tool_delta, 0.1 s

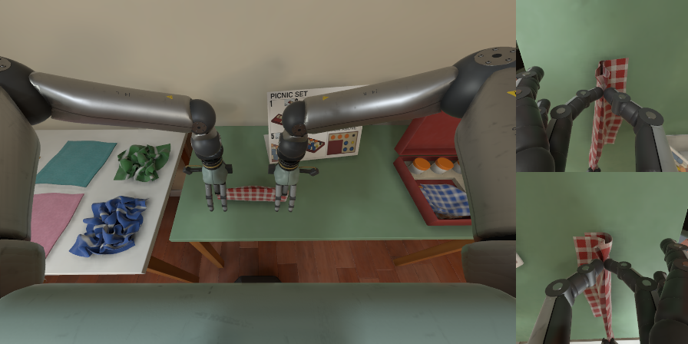R 88 576 338, -1 100 1, -2 1 -100, 0, tips 0 -7 146, 23 78 145, 0 10 148, -23 77 145. L -134 577 340, -1 100 -1, 0 1 100, 0, tips 0 12 145, 23 -77 145, 0 -6 147, -23 -78 145. Base. Head 0 54. Camera 669, 0 81 58, 100 0 0

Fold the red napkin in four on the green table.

R500509509500500500500t500509496i500500500m500485494r500501500 L501491509500500500500t500492497i500499500m500513494r500500500 B500500500
